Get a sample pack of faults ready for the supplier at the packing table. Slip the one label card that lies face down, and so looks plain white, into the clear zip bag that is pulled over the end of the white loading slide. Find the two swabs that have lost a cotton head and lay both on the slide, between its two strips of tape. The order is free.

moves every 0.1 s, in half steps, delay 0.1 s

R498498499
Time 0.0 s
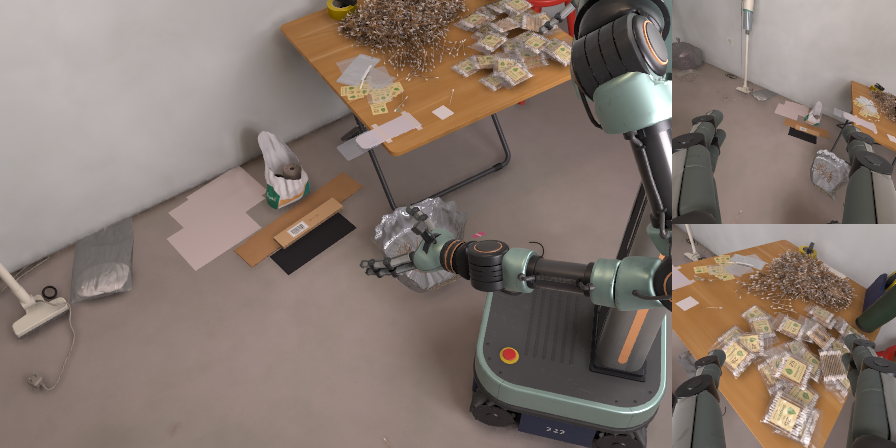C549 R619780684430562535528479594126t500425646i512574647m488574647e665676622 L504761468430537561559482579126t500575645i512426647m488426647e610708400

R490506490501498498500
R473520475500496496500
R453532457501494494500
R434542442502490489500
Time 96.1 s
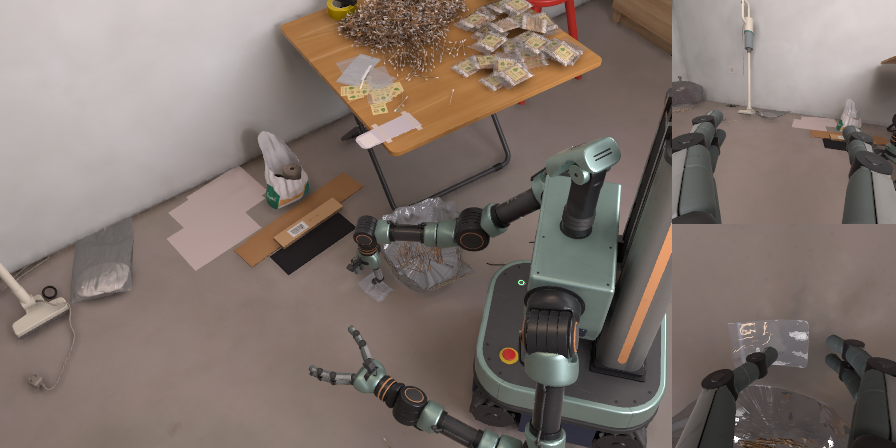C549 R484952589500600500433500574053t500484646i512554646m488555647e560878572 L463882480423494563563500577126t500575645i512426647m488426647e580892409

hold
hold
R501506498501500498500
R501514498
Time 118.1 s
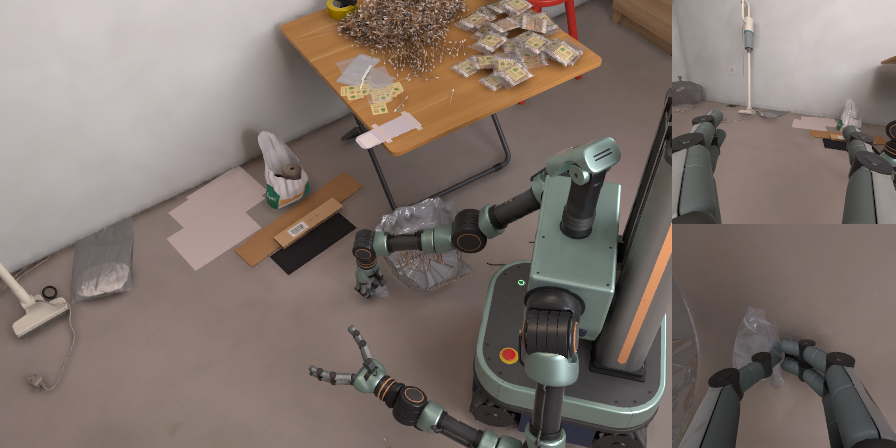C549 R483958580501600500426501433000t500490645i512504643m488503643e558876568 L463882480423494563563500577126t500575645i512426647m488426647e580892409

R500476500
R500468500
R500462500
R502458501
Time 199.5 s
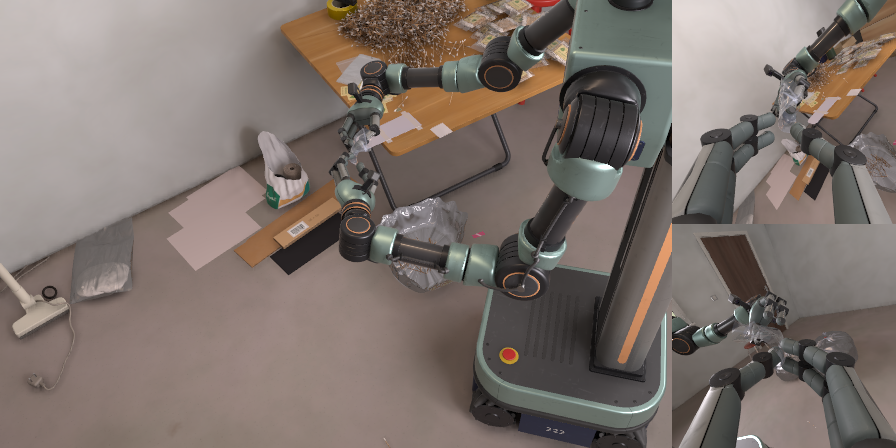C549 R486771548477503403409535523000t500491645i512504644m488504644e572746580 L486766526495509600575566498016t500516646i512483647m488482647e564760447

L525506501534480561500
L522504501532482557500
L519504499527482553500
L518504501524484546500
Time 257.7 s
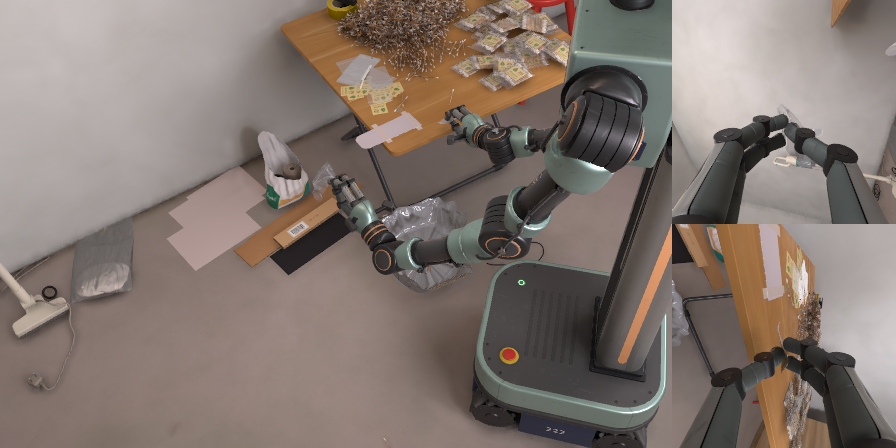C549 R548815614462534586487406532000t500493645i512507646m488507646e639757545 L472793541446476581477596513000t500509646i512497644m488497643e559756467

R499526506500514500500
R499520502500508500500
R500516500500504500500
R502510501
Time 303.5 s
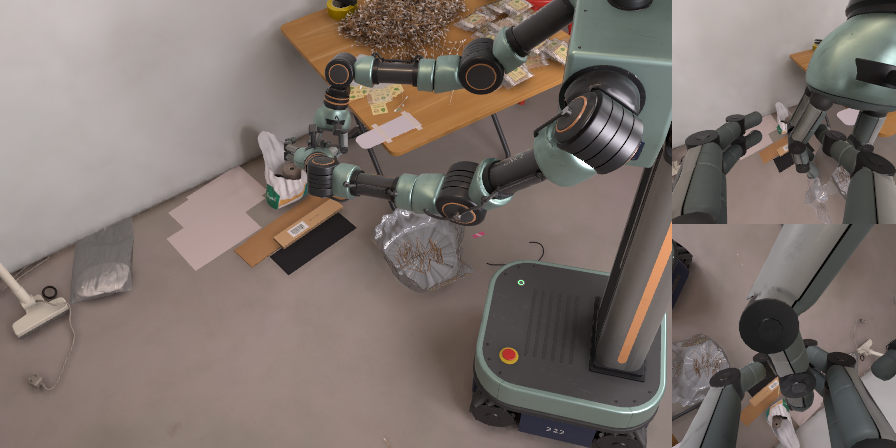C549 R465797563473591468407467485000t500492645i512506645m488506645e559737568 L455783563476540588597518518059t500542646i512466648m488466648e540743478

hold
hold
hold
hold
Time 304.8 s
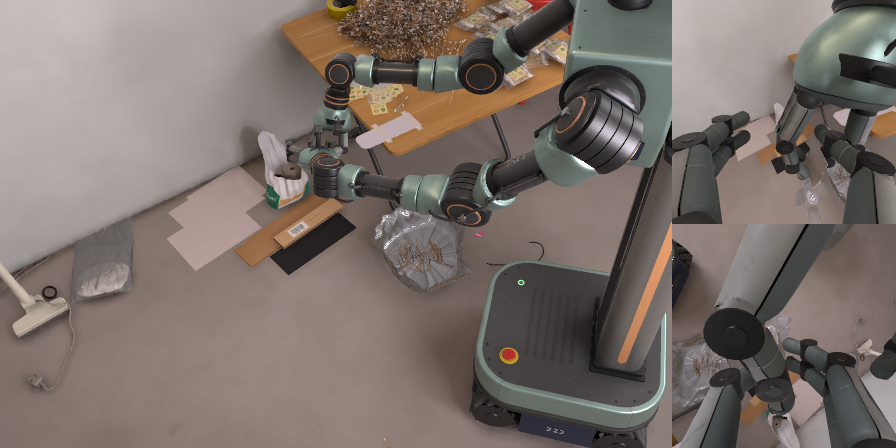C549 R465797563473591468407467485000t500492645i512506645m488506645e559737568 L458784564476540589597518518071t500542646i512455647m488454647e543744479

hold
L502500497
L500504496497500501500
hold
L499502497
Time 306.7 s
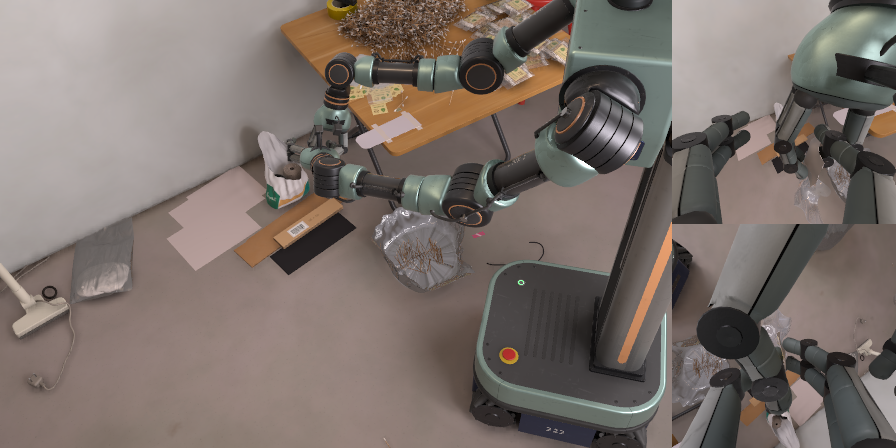C549 R465797563473591468407467485000t500492645i512507645m488506645e558737568 L459784564476540589597518518071t500542646i512455647m488454647e543745479

L505486471
L510484459
L510484458501500498500
L509488457
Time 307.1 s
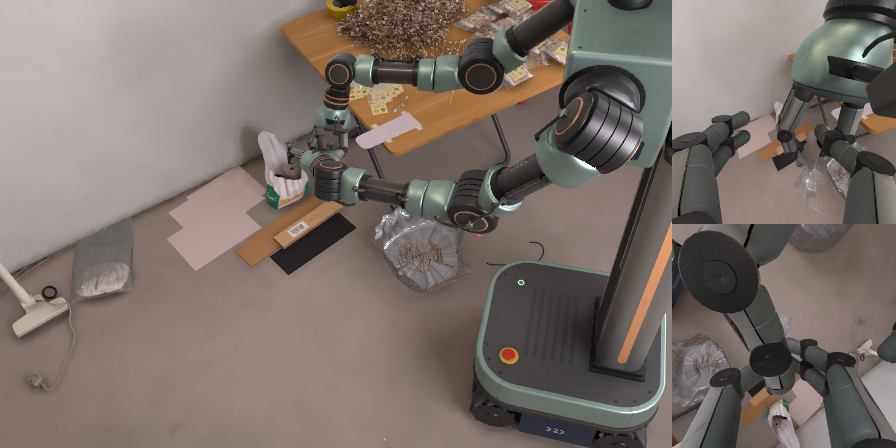C549 R465797563473591468407467485000t500492645i512507645m488506645e558737568 L460782559476540588597518518071t500542646i512455647m488454647e547748476

L509490461
R502496501501500498500 L511494465
R505494503500500496500 L512496470501500498500
R509492505500500493500 L513500473502506497500
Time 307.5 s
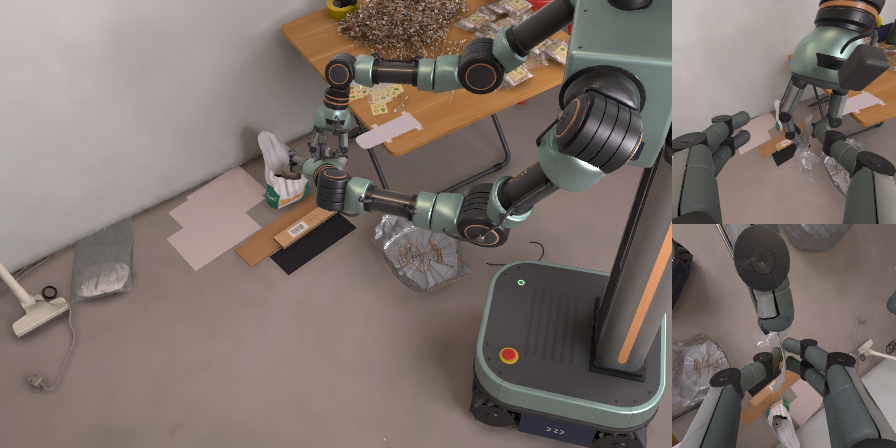C549 R465797563474591468406468485000t500492645i512507645m488506645e558737568 L462780551476540589597517518071t500542646i512455647m488454647e550752471

R510492506501500491500 L516504472502512497500
R512490507500500488500 L518512476504516498500
R514486508501500487500 L519516483504518498500
R516486509499500486500 L517516494504518498500
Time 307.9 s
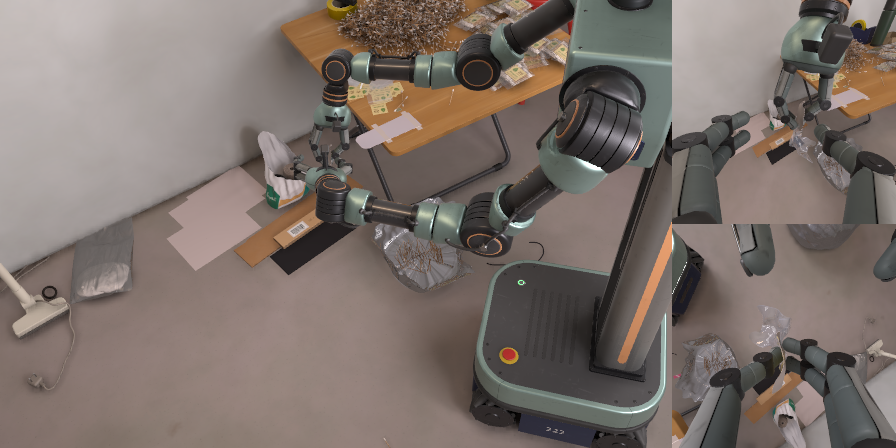C549 R466796565480593468405474485000t500492645i512507645m488506645e556735569 L465782545484539591598515511071t500542646i512455647m488454647e550753466

R518486508500500484500 L517514503505516496500
R517486510500500484500 L518516508507512492500
R517486510500500484500 L520518509507512492500
R517486510500500484500 L520520509507510492500
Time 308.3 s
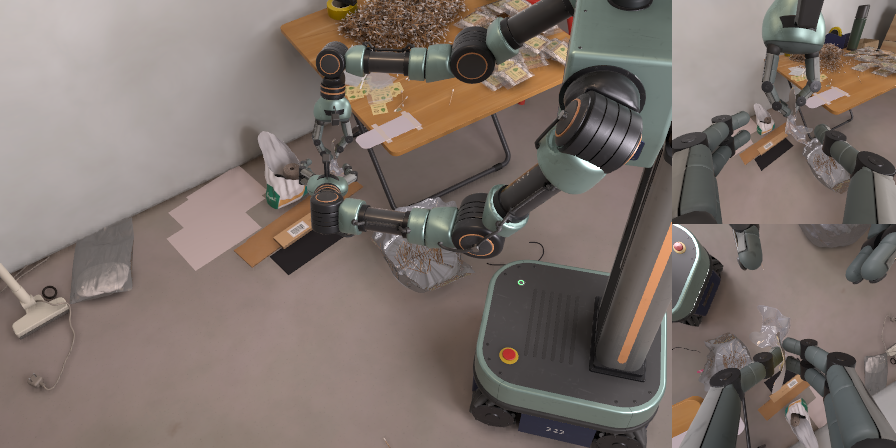C549 R470793567491594468402485485000t500492645i512507645m488506645e553731571 L469786545496536593599511501071t500542646i512455647m488454647e546751465

R517486507500498484500 L520520509507508492500
R515488506501498487500 L520516509507508492500
R512490507501500491500 L517510507504506493500
R510492506500500493500 L511506504
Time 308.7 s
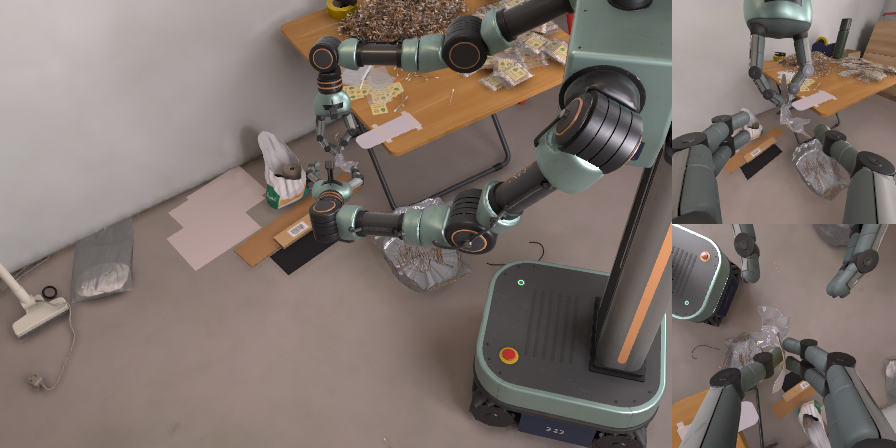C549 R473791569502595469401497484000t500492645i512507645m488507645e550725573 L473790548504530595600505494071t500542646i512455647m488454647e543749466

R508494502500500496500 L509502505501502498500
L505498503501500498500
hold
R503496499500500500500
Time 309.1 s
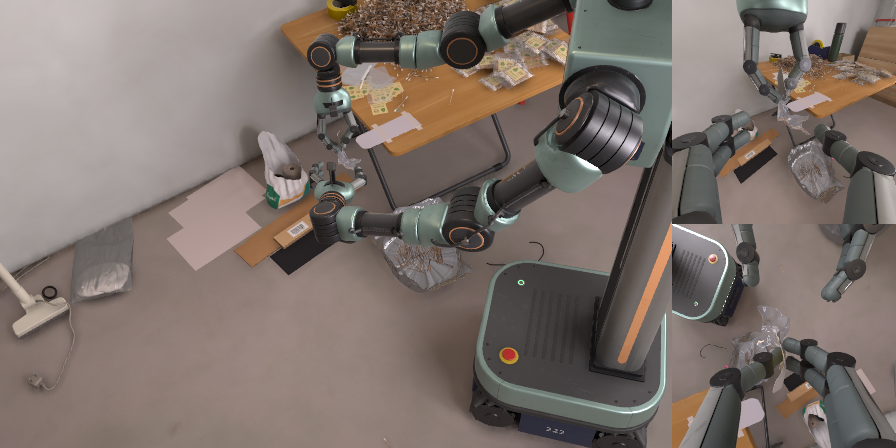C549 R474790570505595469401500484000t500492645i512507645m488507645e549723573 L474791549506529595600503493071t500542646i512455647m488454647e542748467

hold
hold
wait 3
R504498500
hold
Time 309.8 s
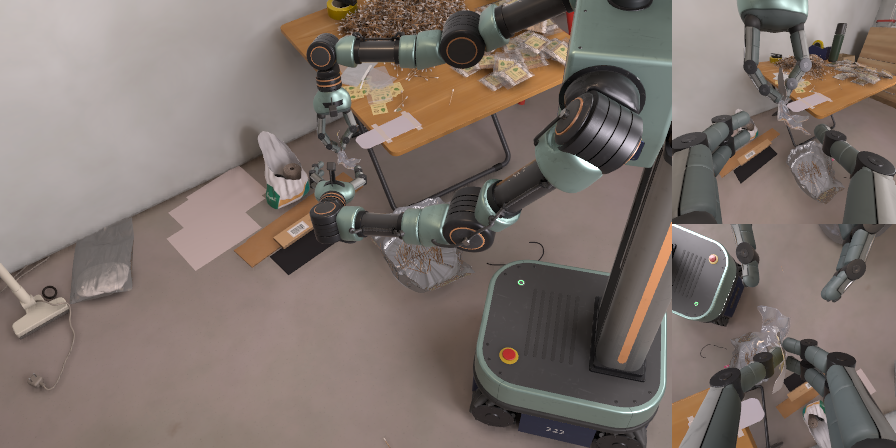C549 R474790570505595469401500484000t500492645i512507645m488507645e549723573 L474791549506529595600503493071t500542646i512455647m488454647e542749467

hold
hold
Lt500483500i500514500m500514500
hold
Li500514500m500514500
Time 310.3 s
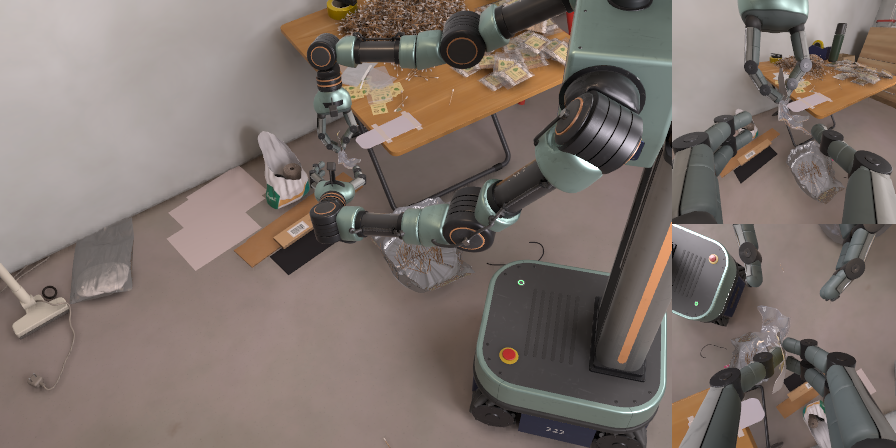C549 R474790570505595469401500484000t500492645i512507645m488507645e549723573 L474791549506529595600503493057t500535646i512460647m488460647e542749467

Li500512500m500512500
hold
hold
hold
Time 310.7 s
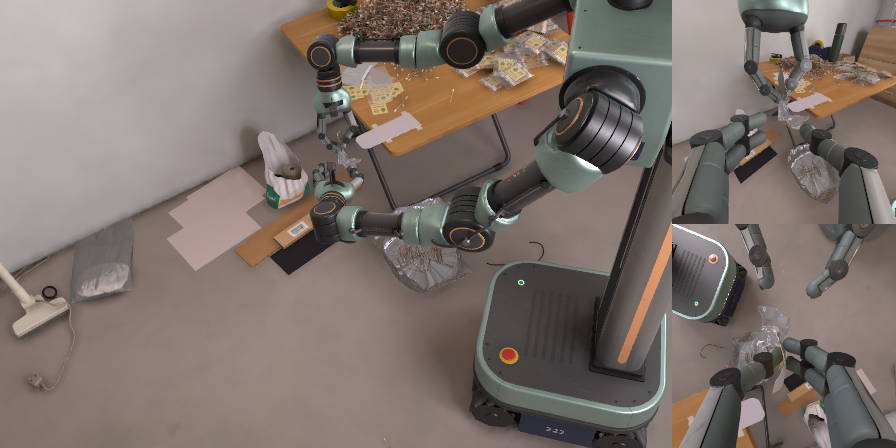C549 R474790570505595469401500484000t500492645i512507645m488507645e549723573 L474791549506529595600503493035t500526646i512474647m488474647e542749467

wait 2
L502500504
L502502508500502500500
L502504517
L502504524500502500500
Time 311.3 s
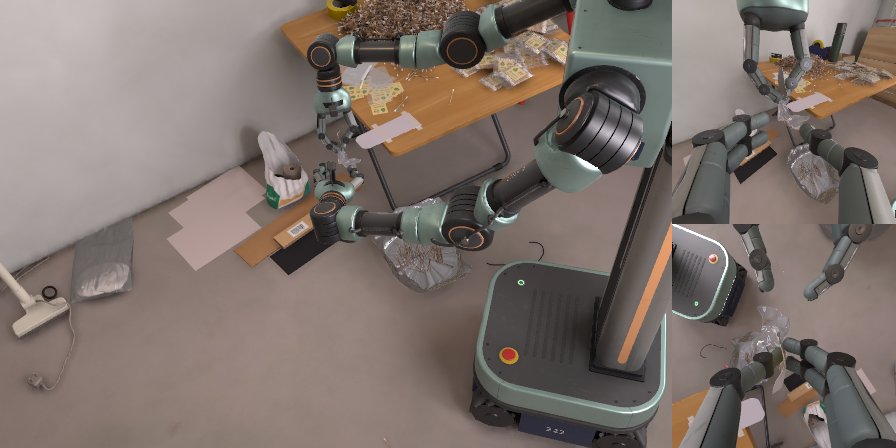C549 R474790570505595469401500484000t500492645i512507645m488507645e549723573 L474792550507529595600503492033t500526646i512475647m488475647e541748468

L503506527500502500500
L504508530498504499500
L503508527
L502504524500502500500
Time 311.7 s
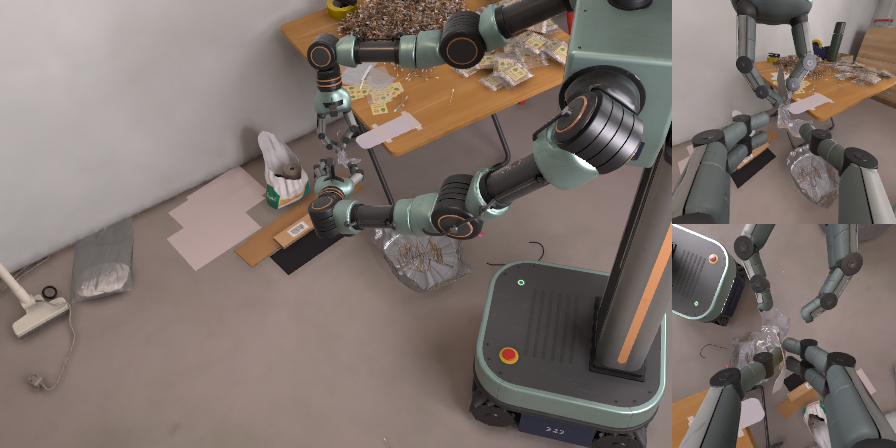C549 R474790570505595469401500484000t500492645i512507645m488507645e549723573 L475794555509529595599502490033t500526646i512475647m488475647e536743472

L502504517500502500500
R505496499 L502500513
hold
hold
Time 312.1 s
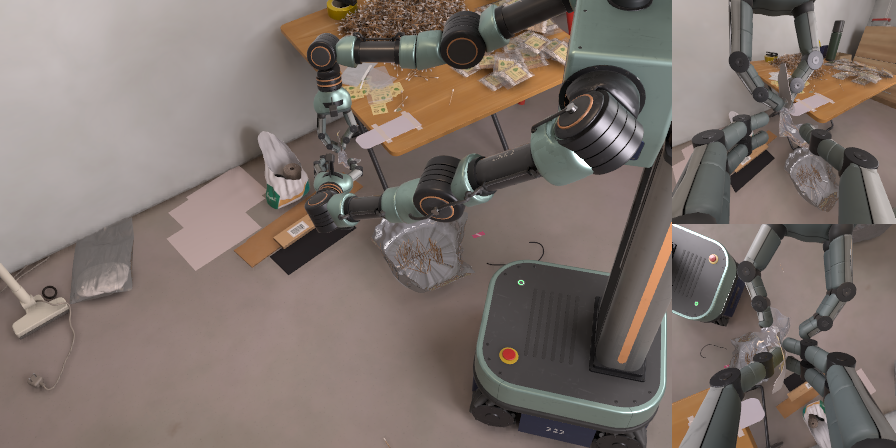C549 R474790570505595469401500484000t500492645i512507645m488507645e549724573 L474795560510529595599502489033t500526646i512475647m488475647e529735476

hold
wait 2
Lt500488500i500509500m500509500
hold
Lt500489500i500509500m500509500
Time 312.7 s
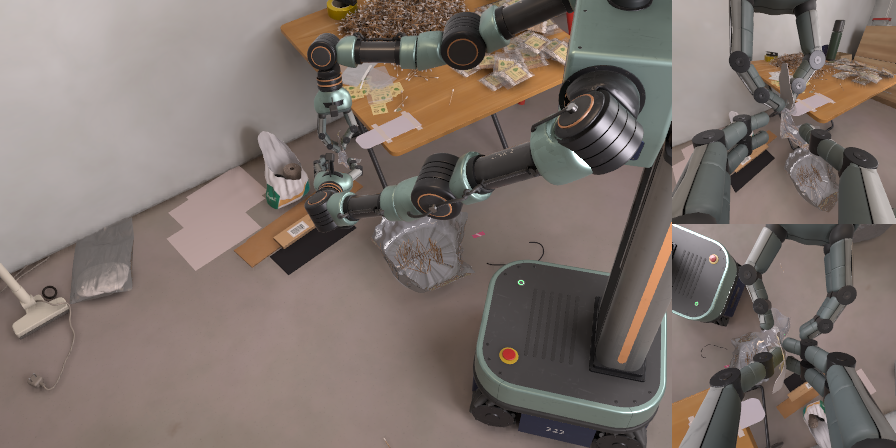C549 R474790570505595469401500484000t500492645i512507645m488507645e549724573 L474795560510530595599502489030t500523646i512477647m488477647e529734476

Li500508500m500508500
hold
hold
hold
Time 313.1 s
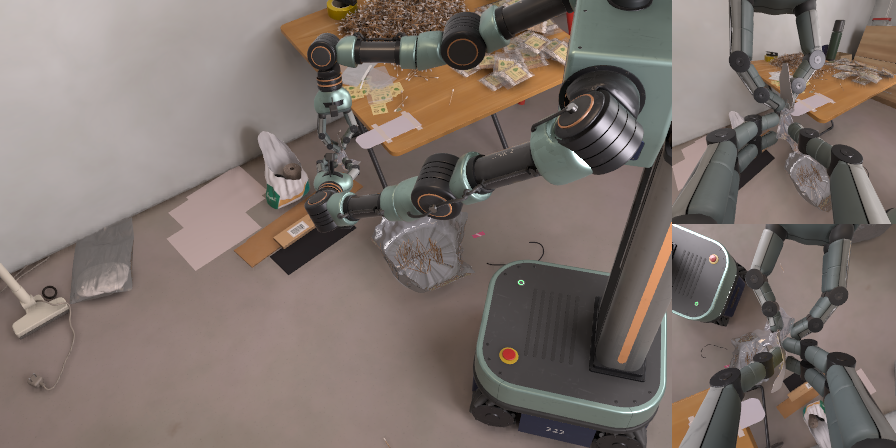C549 R474790570505595469401500484000t500492645i512507645m488507645e549724573 L474795560510530595599502489009t500513646i512487647m488487647e529734476

hold
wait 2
Lt500495499i500509496m500509496
hold
hold
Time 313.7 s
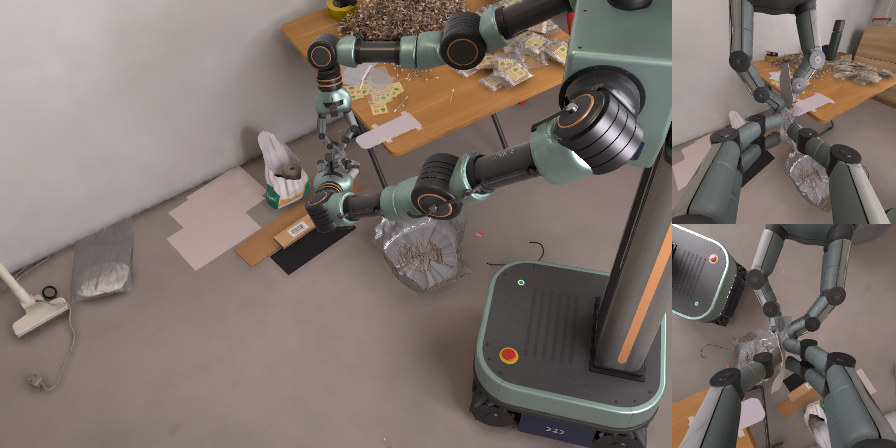C549 R474790570505595469401500484000t500492645i512507645m488507645e549724573 L474795560510530595599502489001t500511645i512492646m488492645e529734476

hold
hold
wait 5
L505496499498498492500
L505496499497494482500
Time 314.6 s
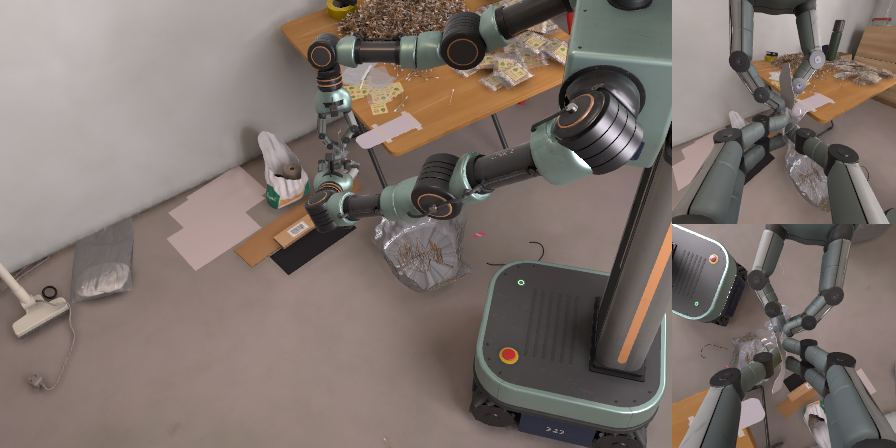C549 R474790570505595469401500484000t500492645i512507645m488507645e549724573 L474795560510530595599501489000t500509645i512496644m488496643e529734476

L507494500497492473500
L507494500497490468500
L505494499497488466500
L506496497495488465500
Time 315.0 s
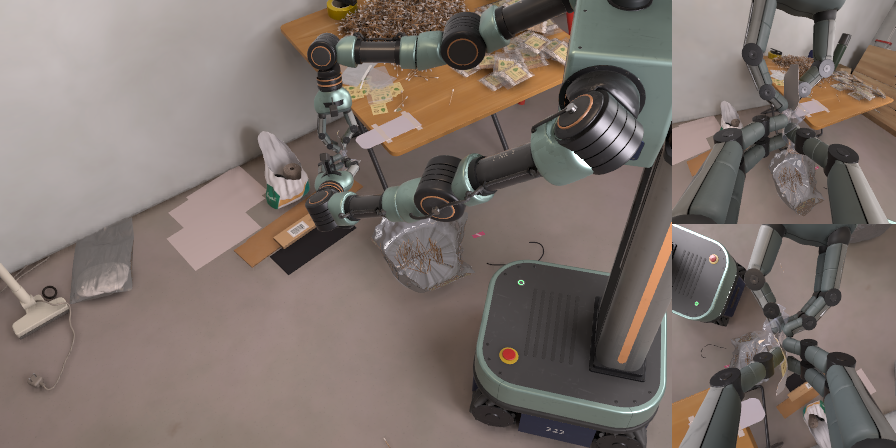C549 R474790570505595469401500484000t500492645i512507645m488507645e549724573 L475795560510529595598480496000t500509645i512496644m488496643e530736476

L508496498496490467500
L505494499496490470500
L505496499496492475500
L505496499497494482500
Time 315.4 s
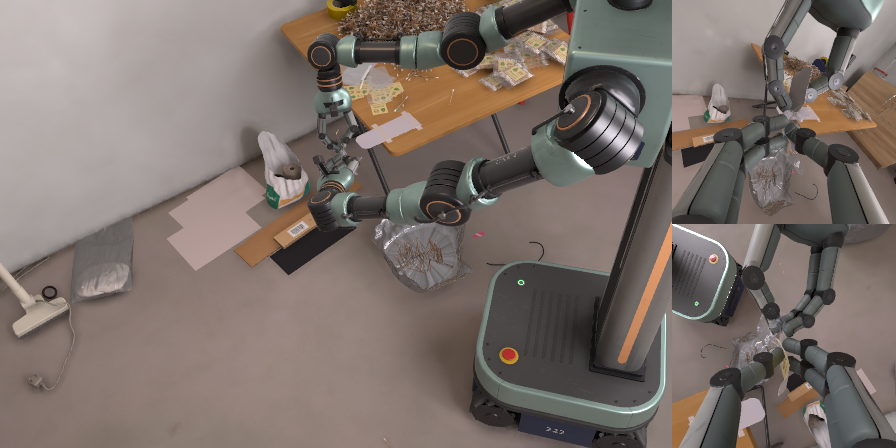C549 R474790570505595469401500484000t500492645i512507645m488507645e549724573 L475795560510530595590457504000t500509645i512496644m488496643e533738475

L503496499499496490500
L503496499
hold
hold
hold
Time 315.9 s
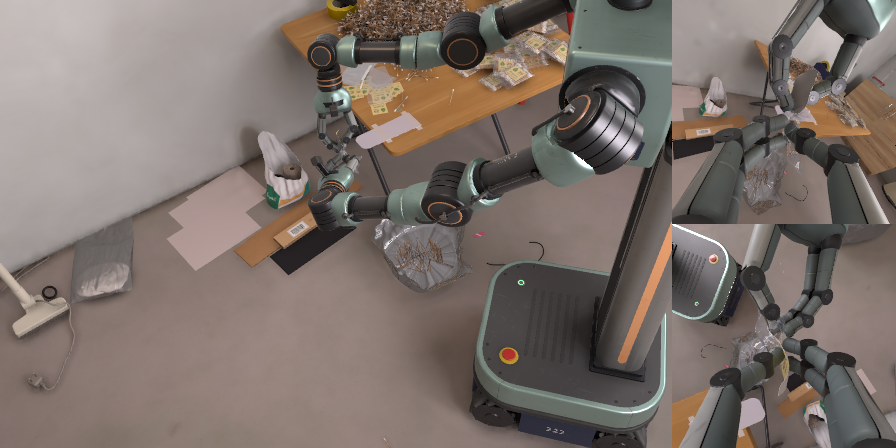C549 R474790570505595469401500484000t500492645i512507645m488507645e549724573 L476795560510530595587451506000t500509645i512496644m488496643e533739475

L504496498
hold
L504496498
L504496498
hold
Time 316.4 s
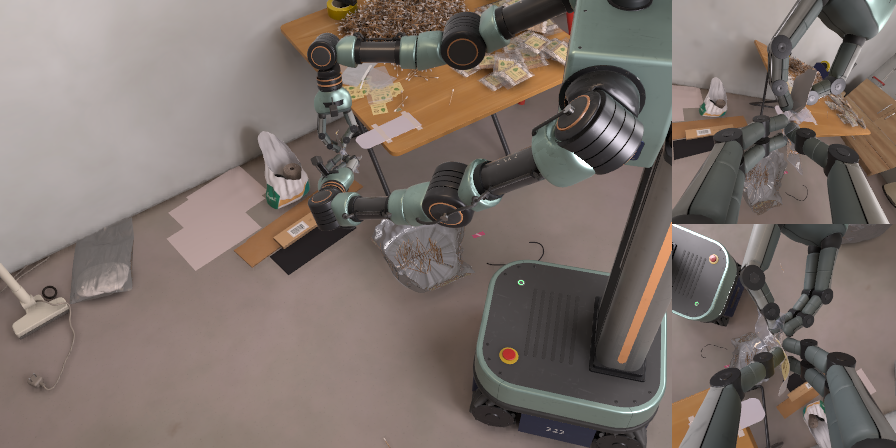C549 R474790570505595469401500484000t500492645i512507645m488507645e549724573 L476795560510530595587452506000t500509645i512496644m488496643e534739475

L504496498
hold
hold
hold
Rt500496500i500503501m500503501
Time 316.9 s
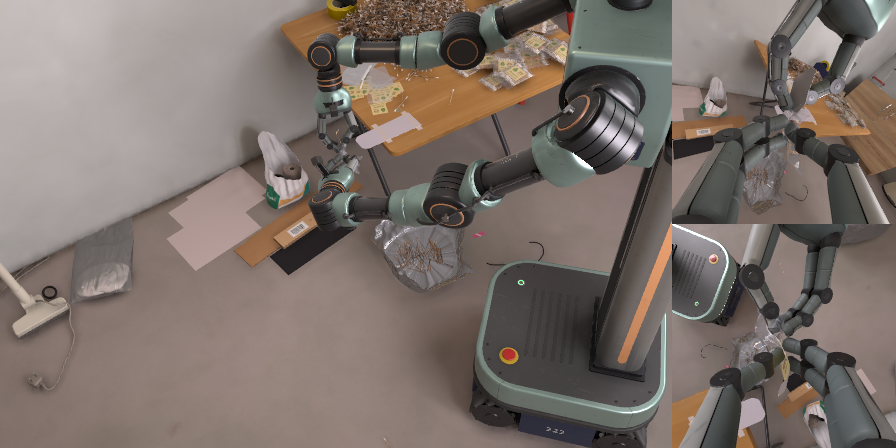C549 R474790570505595469401500484000t500492645i512507645m488507645e549724573 L476795560510530595587451506000t500509645i512496644m488496643e534740475

Rt500495501
hold
hold
hold
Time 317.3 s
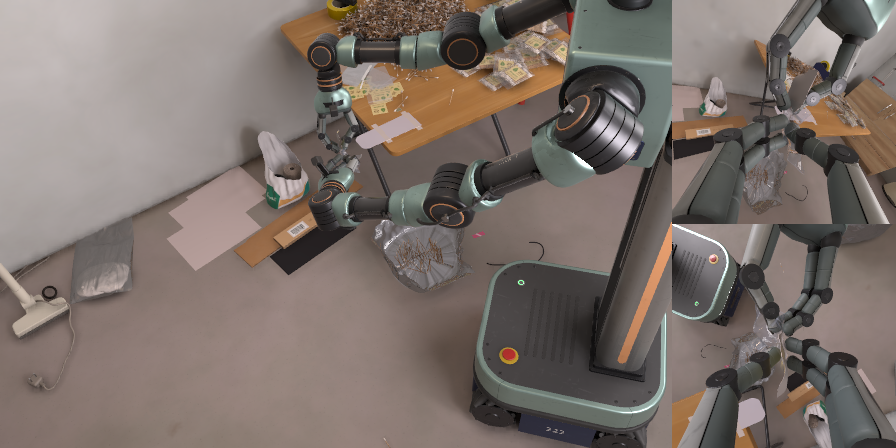C549 R474790570505595469401500484004t500488645i512509646m488509646e549724573 L476795560510530595587452506000t500509645i512496644m488496643e534740475

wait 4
R501496498
R500494500
R500490500
R502488501
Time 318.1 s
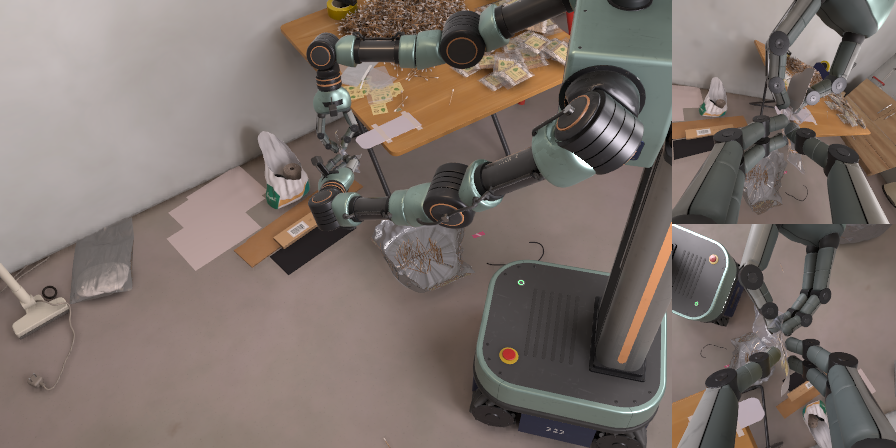C549 R474790570505595469401500484004t500488645i512509646m488509646e549723573 L476795560510530595587452506000t500509645i512496644m488496643e534740475

R502488501
R502488501
R503492502
hold
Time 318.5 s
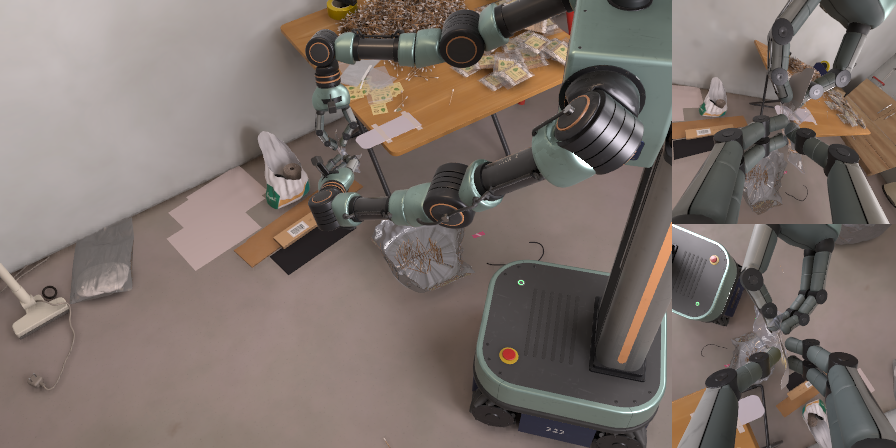C549 R473787570505595469401500484004t500488645i512509646m488509646e548723574 L476795560510530595587452506000t500509645i512496644m488496643e534740475

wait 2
R503494499
R500488500
R499486502
R502488501
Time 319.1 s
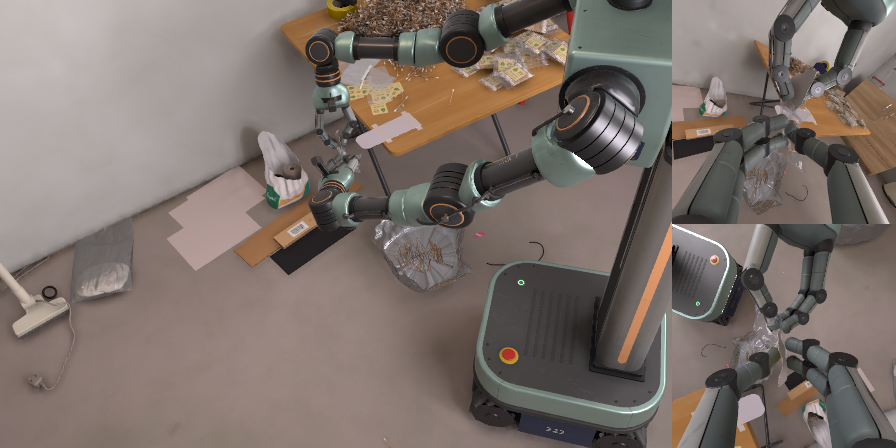C549 R473787571505595469401500484004t500488645i512509646m488509646e548722574 L476795560510530595587452506000t500509645i512496644m488496643e534740475

R502488501
hold
hold
R503494499
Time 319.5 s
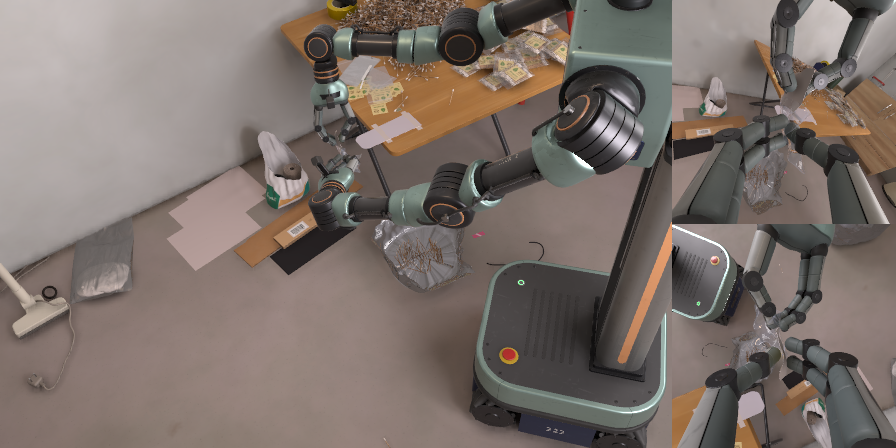C549 R473785571505595469401500484004t500488645i512509646m488509646e548722574 L476795560510530595587452506000t500509645i512496644m488496643e534740475

R502490501
R502486501
R503488502
hold
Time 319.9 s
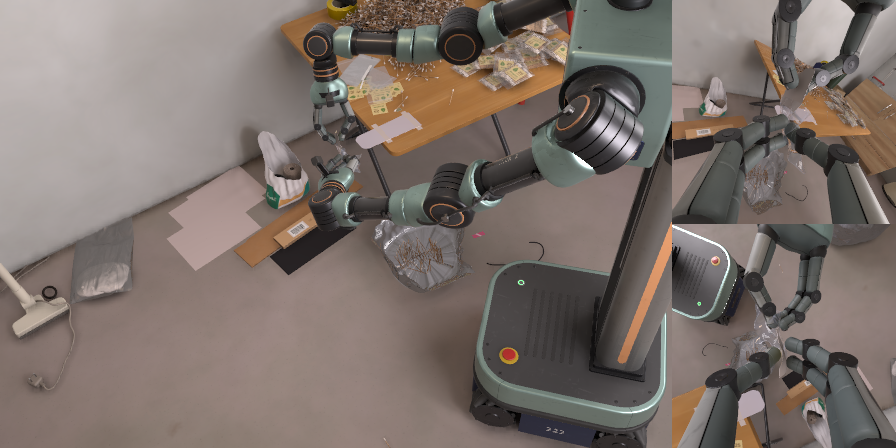C549 R473784571505595469401500484004t500488645i512509646m488509646e548721574 L476795560510530595587452506000t500509645i512496644m488496643e534740475

R503496499
hold
hold
Rt500507498i500495498m500495498
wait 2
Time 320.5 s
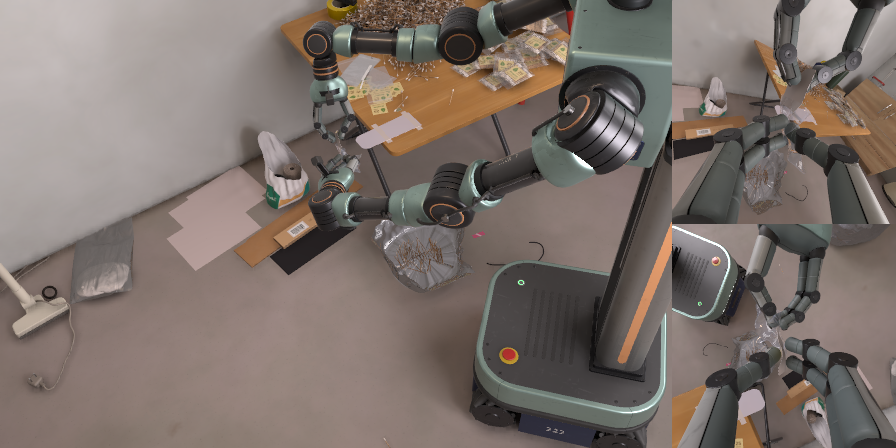C549 R473783572505595469401500484003t500489645i512509646m488509646e548721574 L476795560510530595587452506000t500509645i512496644m488496643e534740475

hold
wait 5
R504498498
R504498493
R505498491
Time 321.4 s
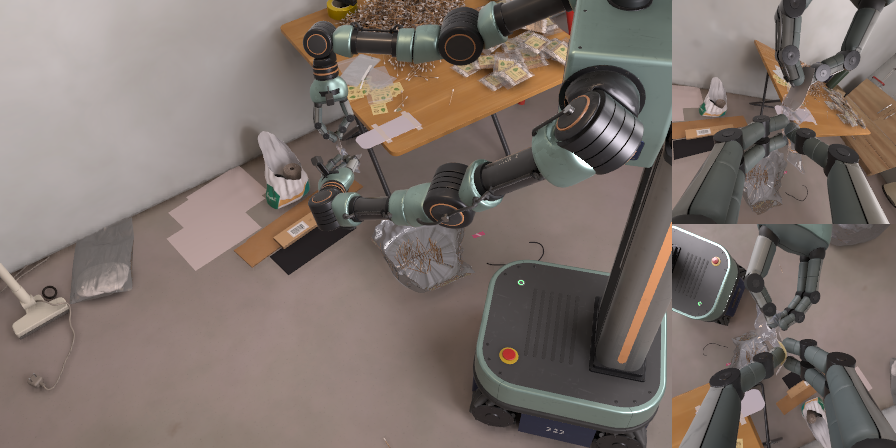C549 R473783571505595469401500484000t500493644i512506645m488506645e548721574 L476795560510530595587452506000t500509645i512496644m488496643e534740475

R505498491
hold
R505500496
hold
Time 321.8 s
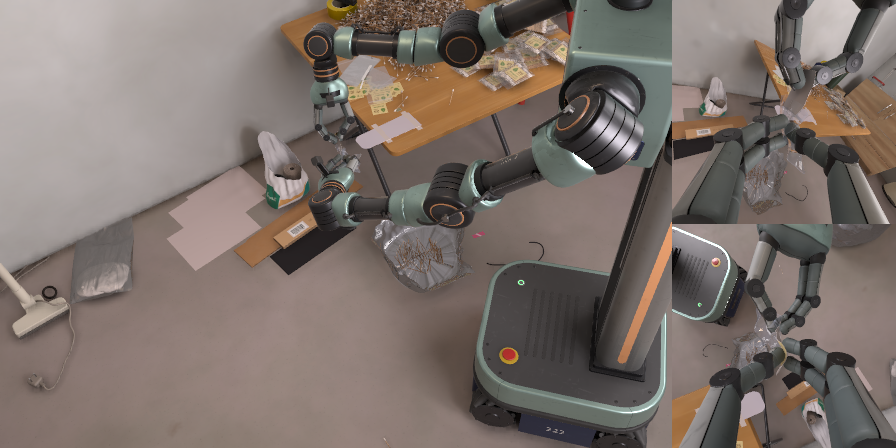C549 R473783570505595469401500484000t500493644i512506645m488506645e548722573 L476795560510530595587452506000t500509645i512496644m488496643e534740475

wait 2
R504500498
R504502498
R504504498
R504502498
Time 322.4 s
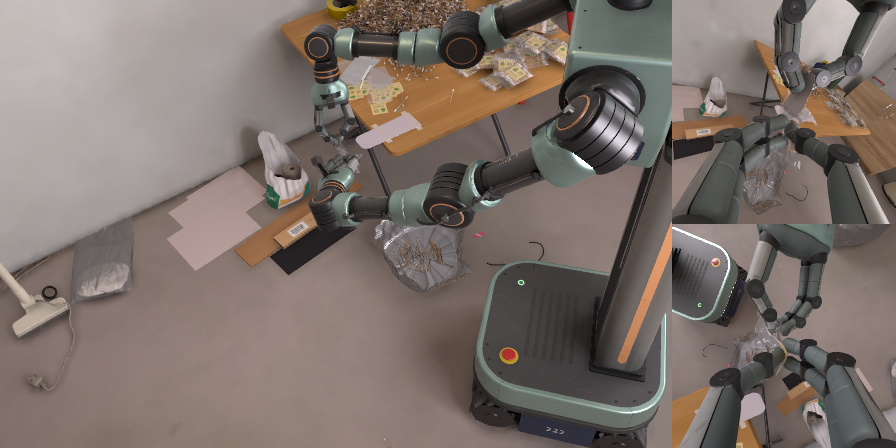C549 R473784570505595469401500484000t500493644i512506645m488506645e548723573 L476795560510530595587452506000t500509645i512496644m488496643e534740475

R505502499
R505502499
R504502498
R504502498
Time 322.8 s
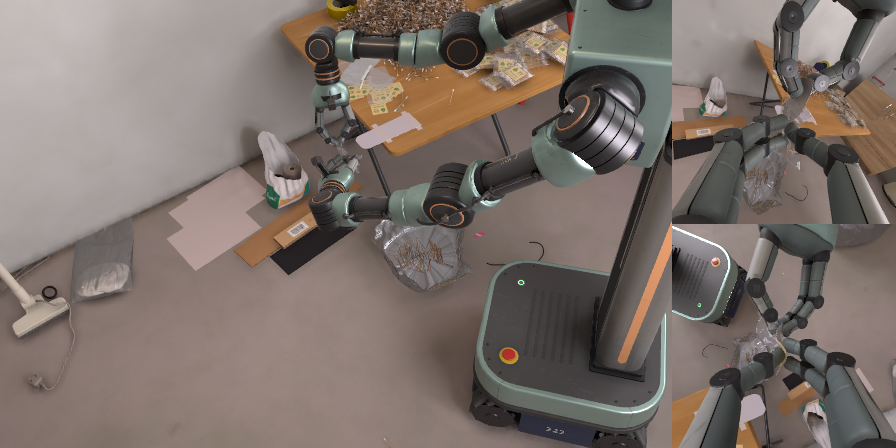C549 R474785569505595469401501484000t500493644i512506645m488506645e549723573 L476795560510530595587452506000t500509645i512496644m488496643e534740475

hold
hold
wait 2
Rt500495501i500504502m500503502
hold
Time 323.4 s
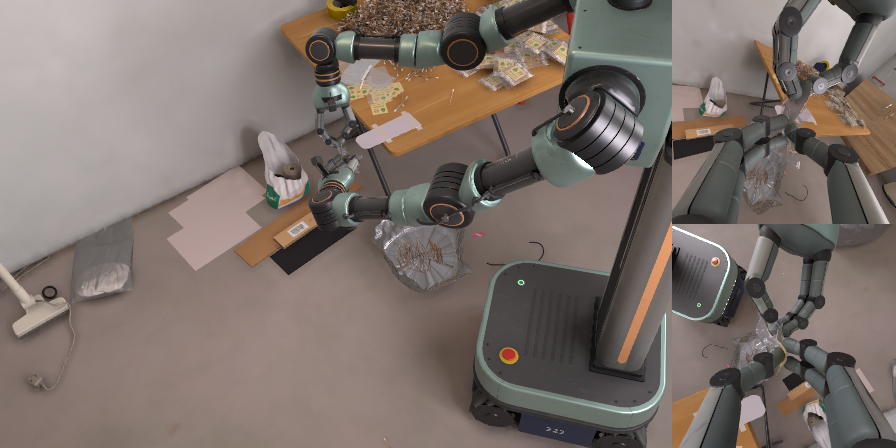C549 R474786569505595469401500484000t500493644i512506645m488507645e549724573 L476795560510530595587452506000t500509645i512496644m488496643e534740475

hold
hold
Rm500501500
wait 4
R502494501
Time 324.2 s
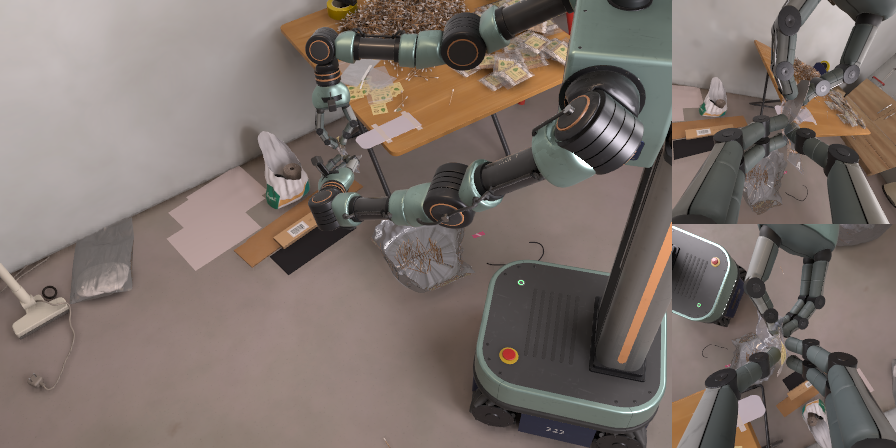C549 R474786569505595469401500484005t500488645i512509647m488510647e549724573 L476795560510530595587452506000t500509645i512496644m488496643e534740475

R500488500
R499486502
R501486503
hold
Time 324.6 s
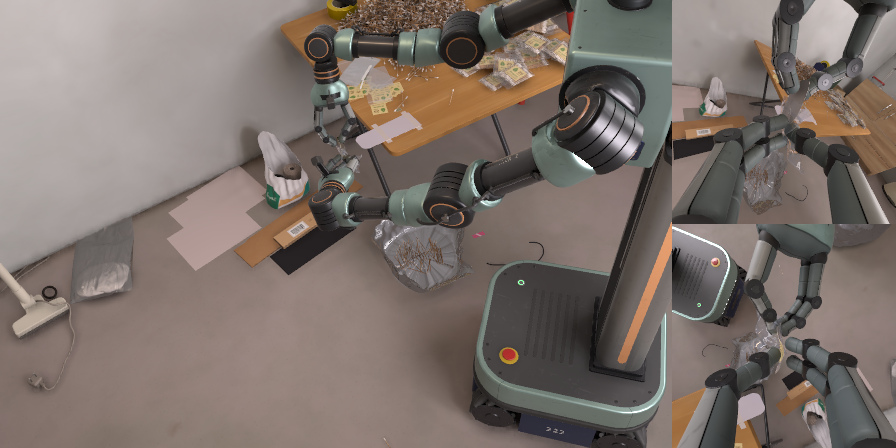C549 R473784570505595469401500484005t500488645i512509647m488510647e548723573 L476795560510530595587452506000t500509645i512496644m488496643e534740475

R503496499
hold
hold
R505498499498504496500
